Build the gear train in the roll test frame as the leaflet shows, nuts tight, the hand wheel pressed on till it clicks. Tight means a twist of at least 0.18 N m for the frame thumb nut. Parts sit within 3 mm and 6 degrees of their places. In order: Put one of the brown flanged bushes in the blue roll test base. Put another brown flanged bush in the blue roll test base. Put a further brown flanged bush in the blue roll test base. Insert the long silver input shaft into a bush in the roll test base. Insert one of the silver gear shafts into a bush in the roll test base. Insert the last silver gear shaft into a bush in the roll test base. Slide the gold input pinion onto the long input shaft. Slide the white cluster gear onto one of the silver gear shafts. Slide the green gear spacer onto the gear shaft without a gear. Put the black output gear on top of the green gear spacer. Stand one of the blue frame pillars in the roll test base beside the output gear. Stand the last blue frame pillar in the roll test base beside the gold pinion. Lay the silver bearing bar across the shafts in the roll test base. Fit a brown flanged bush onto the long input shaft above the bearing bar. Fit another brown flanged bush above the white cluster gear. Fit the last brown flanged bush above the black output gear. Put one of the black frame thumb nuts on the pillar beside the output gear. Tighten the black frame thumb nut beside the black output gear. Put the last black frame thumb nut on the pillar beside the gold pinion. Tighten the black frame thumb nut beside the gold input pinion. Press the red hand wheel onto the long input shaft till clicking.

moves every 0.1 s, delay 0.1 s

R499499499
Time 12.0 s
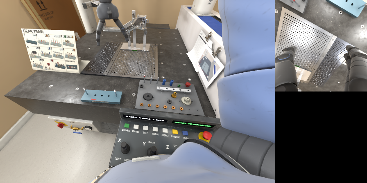C549 R460560414500600499404499472152t500408677i515590678m485590678e558470366

hold
hold
hold
R500498498
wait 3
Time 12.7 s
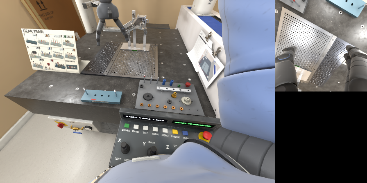C549 R460560414499600499404499472152t500408677i515590678m485590678e558470366

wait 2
R499498498
R499496498e499499502
R499492499e499495502
R499488499e499491502
R499485498e499489502
R499482498e499486502
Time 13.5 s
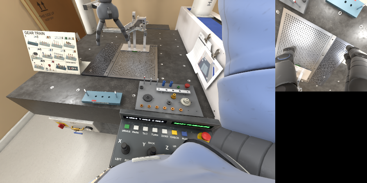C549 R460560414499600499404499472152t500408677i515590678m485590678e558471366

R500479499e499483501
R500476499e498481501
R499473498e498479500
R499473498e498479500
R499477499e498481501
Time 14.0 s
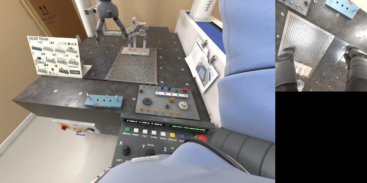C549 R460558414499600499404499472152t500408677i515590678m485590678e558471366

R499480499e499483502
R499479499e499482502
R499478498e499481502
R499476498e499480502
R499476498e499480502
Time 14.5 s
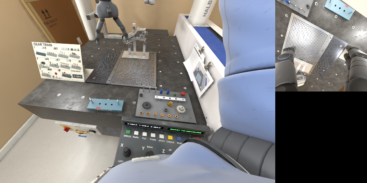C549 R460559414499600499404499472152t500408677i515590678m485590678e558471365

R500476498e499480502
R500476499e499480501
R499477499e498481501
R499479498e498482502
R499480498e499483502
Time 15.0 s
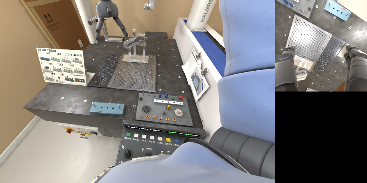C549 R460558414499600499404499472152t500408677i515590678m485590678e558470365

R499479498e499482502
R499479498e499482502
R499476498e498481502
R499477499e498481502
R499476499e498480501
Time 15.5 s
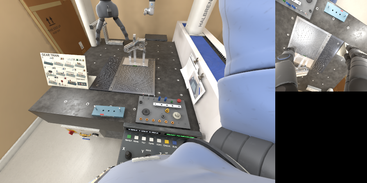C549 R460558414499600499404499472152t500408677i515590678m485590678e558471365

R499477498e499481501
R499478498e499482502
R499479498e499482503
R499478498e499481502
R499479498e499482502
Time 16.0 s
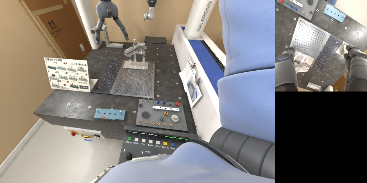C549 R460558414499600499404499472152t500408677i515590678m485590678e558471365

R500478498e499481501
R500477498e498481501
R499478498e498482502
R499478498e498482502
R499479499e498482502
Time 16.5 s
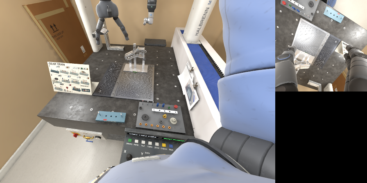C549 R460558414500600499404499472152t500408677i515590678m485590678e558470365

R499478499e498482502
R499478498e499482502
R499478498e499482502
R499477498e498481502
R499478498e498481502
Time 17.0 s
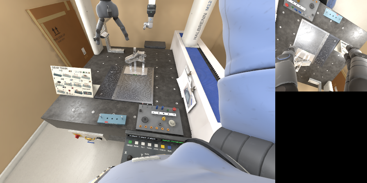C549 R460558414499600499404499472152t500408677i515590678m485590678e558471365

R499478498e498481502
R499478498e499482502
R499479498e499483502
R499482498e499484503
R499487498e499487504
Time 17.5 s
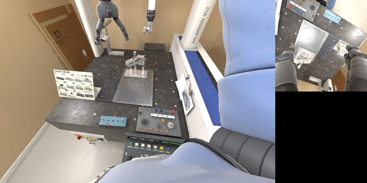C549 R460559414499600499404499472152t500408677i515590678m485590678e558471365

R499490498e499491503
R499493498
hold
hold
hold
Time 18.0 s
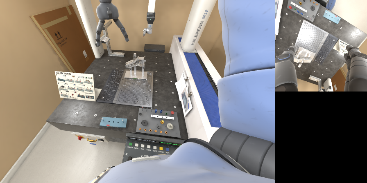C549 R460560414499600499404499472152t500408677i515590678m485590678e558470366

B500501499
B501507490
B502519474
B504532457
B506541444
B507546437
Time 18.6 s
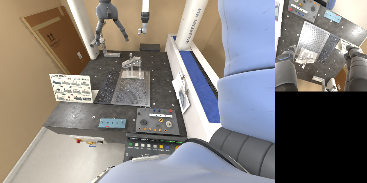C549 R459560413499600499404499472152t500408677i515590678m485590678e555470365

B507546438
B506541445
B504532456
B502519474
hold
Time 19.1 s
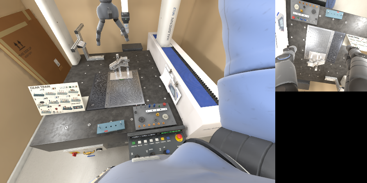C548 R461560414500600499404499472152t500408677i515590678m485590678e560470366

hold
hold
hold
hold
hold
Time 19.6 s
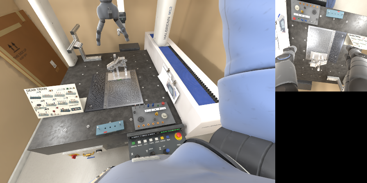C549 R460560414499600499404499472152t500408677i515590678m485590678e558470365

hold
hold
hold
R503509492t500507500i500493500m500493500e503496497
R506520485500499500500t500512500i500488500m500488500e507490492
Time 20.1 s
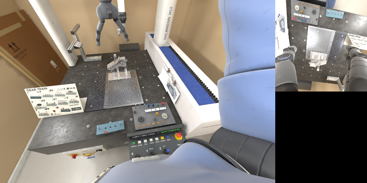C549 R460560414499600499404499472152t500408677i515590678m485590678e558470366

R508526480t500511500i500489500m500489500e510488490
R509527478t500509499i500490499m500490499e511490492
R510529478500499500500t500507500i500489500m500489500e514499499
R510530479t500506500i500489500m500489500e516510506
R510531480500499501500t500506500i500488500m500488500e517516510
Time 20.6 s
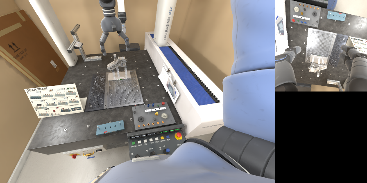C548 R465574405500600500404500471126t500424677i515573678m485573678e563465362

R510530480t500507500i500489500m500489500e516516510
R510529479500499500500t500507500i500489500m500489500
R509529478t500508500i500488500m500488500e514523513
R509529477499499500500t500509500i500488500m500488500e515525514
R510529479t500509499i500488495m500488495
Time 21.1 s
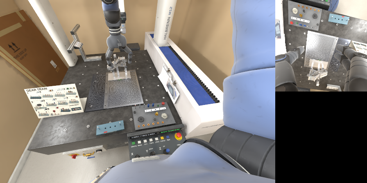C549 R470591394500600500405500469099t500434677i515555678m485555678e571473366

R509529479500499500500t500509499i500488489m500488489
R509530479500498500500t500509500i500487483m500487483
R510529479t500510500i500489487m500489487e509517508
R510529479t500512492i500490493m500490493e509516507
R510529479500499500500t500512487i500490498m500490498e507517508
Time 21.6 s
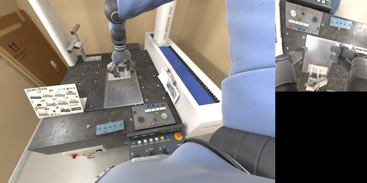C549 R476607384500600500406500467063t500449677i515534662m485534662e576482371

R510530479t500512484i500494499m500494499e507518508
R509530479500499500500t500511489i500494499m500494499e506519509
R509530479t500509495i500496500m500496500e506519509
R510529479500499500500t500507499i500497500e506520509
R510529479500499500500t500505500e505520508
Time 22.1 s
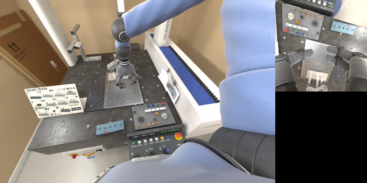C549 R481624374500600500406500466033t500468659i515524660m485524660e578491375

R510529479t500506500e504519508
R510529479500499500500t500504499m500499499e503520508
R509529479t500503500m500501500e503522509
R509530479500499500500t500500499i500499500m500499500e502524509
R510530479t500501500i500500501m500501500e502522508
